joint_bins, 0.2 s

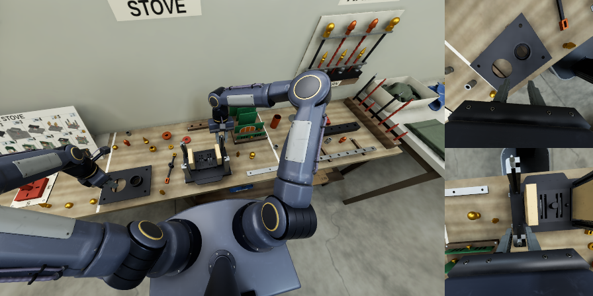R joints 8 50 34 89 -40 75 -136, 455 -96 151, -24 0 -97, -1 100 1, 29. L joints 41 16 10 114 -29 43 -56, 341 410 141, 0 -1 -100, -71 -71 1, 38. Torso joints 477. Base. Camera 40 -13 756, 52 -11 -85, -20 -98 0

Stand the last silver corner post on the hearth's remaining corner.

127 128 128 127 128 129 128 88 128 128 128 128 128 128 128 88 128 128 128 128
